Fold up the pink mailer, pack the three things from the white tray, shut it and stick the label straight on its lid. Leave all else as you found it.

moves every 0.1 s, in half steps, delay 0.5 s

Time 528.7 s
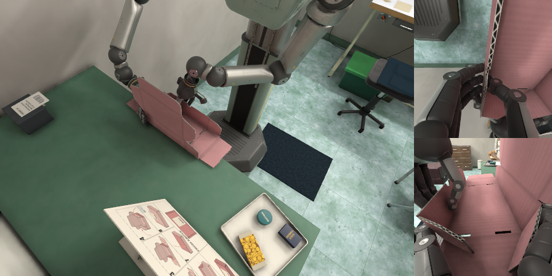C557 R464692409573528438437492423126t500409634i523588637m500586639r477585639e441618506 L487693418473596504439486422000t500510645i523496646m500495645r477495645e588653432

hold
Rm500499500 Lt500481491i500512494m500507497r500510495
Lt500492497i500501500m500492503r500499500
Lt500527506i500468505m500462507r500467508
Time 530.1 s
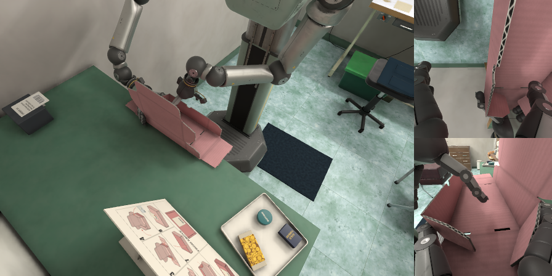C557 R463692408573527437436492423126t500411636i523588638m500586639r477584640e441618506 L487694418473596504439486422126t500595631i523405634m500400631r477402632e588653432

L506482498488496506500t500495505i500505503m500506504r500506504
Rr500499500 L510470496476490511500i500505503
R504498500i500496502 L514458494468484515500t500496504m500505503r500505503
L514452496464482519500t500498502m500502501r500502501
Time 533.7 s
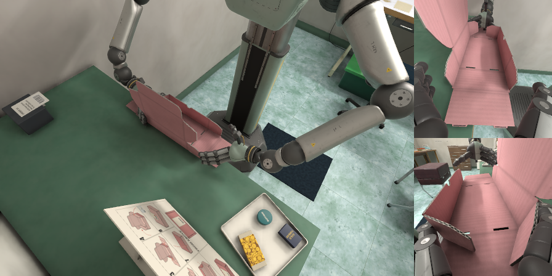C557 R463692408573527437436492423126t500412636i523585640m500582641r477582641e441618506 L524685367425538555559500581126t500596631i523406634m500407634r477407634e632603351

L494502506t500492506i500506504m500507505r500507505
L486504510t500489508i500510507m500511508r500510508
L482508512t500488508i500510507m500512508r500512508
L480510516t500487508i500511507m500512508r500512508
L480510514500502498500t500487507i500511507m500512506r500513506
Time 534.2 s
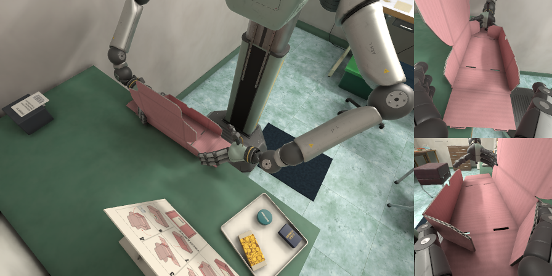C557 R463692408573527437436492423126t500412636i523585640m500582641r477582641e441618506 L523686367425537554558500581126t500596631i523406634m500407634r477407634e632604351

L486506510t500488505i500512505m500512504r500512504
L492504508500500500500t500503499i500512504m500500499r500512502
L496502506t500506497i500512502m500496499r500510501
Li500497499r500510500
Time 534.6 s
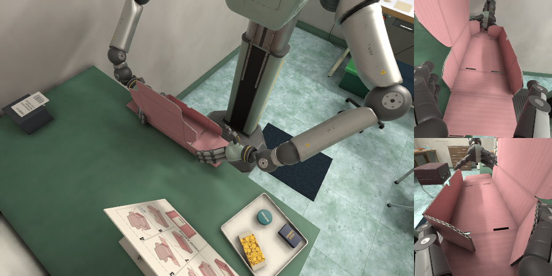C557 R463692408573527437436492423126t500412636i523585640m500582641r477582641e441618506 L520688369425537554559501581126t500586639i523415640m500418642r477417642e629606351

Lr500510500
L498498504t500497501i500497500m500501500r500502500
Rm500500501 L498498504t500487506i500509502m500504501r500499500
Ri500498501 L496498504t500481508i500514503m500507502r500501501
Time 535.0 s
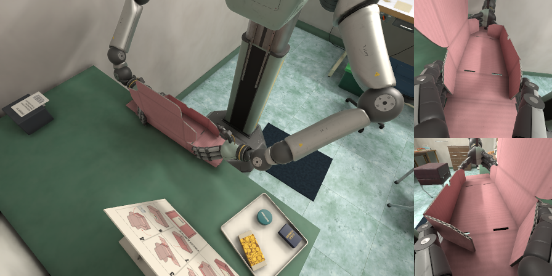C557 R463692408573527437436492423126t500412636i523585640m500582641r477582641e441618506 L517689370425538555559500581126t500577644i523426646m500428646r477430647e627607351

L496498506t500479508i500514503m500508503r500506502
Rm500499500 L496496506t500485506i500510503r500507502
Rm500499500 L496498506t500487504i500513502m500508504r500509501
Lt500492502i500513502
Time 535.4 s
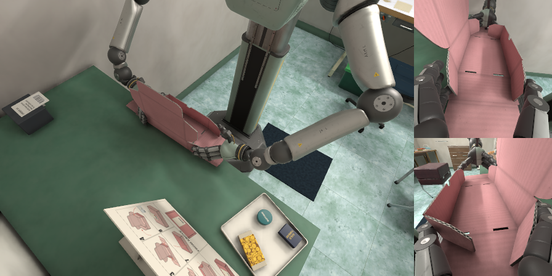C557 R463692408573527437436492423126t500412636i523585640m500582641r477582641e441618506 L517689371425538555559500581126t500583641i523425645m500422645r477439647e627607351

L498498504i500511501
L498498504t500500499i500506500m500501500r500500499
Ri500499500 Lt500505498i500502500m500498499r500497499
Rt500501501m500499500 Lt500505497m500498498r500497499
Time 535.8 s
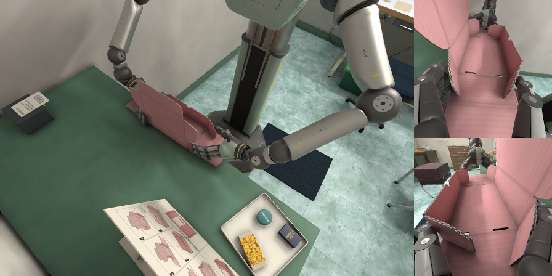C557 R463692409573527437436492423126t500412636i523585640m500582641r477582641e441618506 L516689371425538554559500581118t500566648i523436648m500430647r477443648e626608351

Rm500499501 Lt500502498i500502500m500499498r500499499
Lm500501499
Lt500498499m500502499r500502499
Ri500500501 Lt500496500i500505500m500502500r500503500
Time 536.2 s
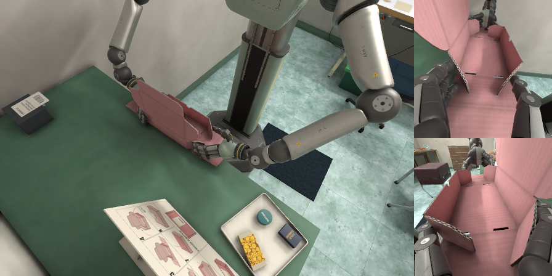C557 R463692409573527437437492423126t500412636i523584640m500582641r477582641e441618506 L516689372425538555559500581110t500562649i523443648m500435650r477448648e626608351

Rt500503502 L496498506t500496500m500502500
Rr500500501 L490498512t500496500i500506500m500502500r500503500
Ri500498501m500499500 L480498518
Rr500499501 L471498525t500497500i500505500m500502500r500503500
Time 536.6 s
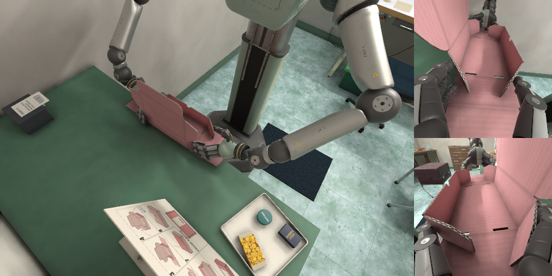C557 R463692409573527437437492423126t500410636i523584640m500581642r477582641e441618506 L516689372425538555559500581113t500566646i523442648m500434648r477446647e626608351

Ri500497501m500498501 L465496531t500496500i500503500m500502500
Rt500504502 L463496533t500496500i500503500m500503499r500503500
L463496531t500495500i500503500m500503499r500501500e470510499
L465498529t500494500i500504500m500504500r500501500e470508499
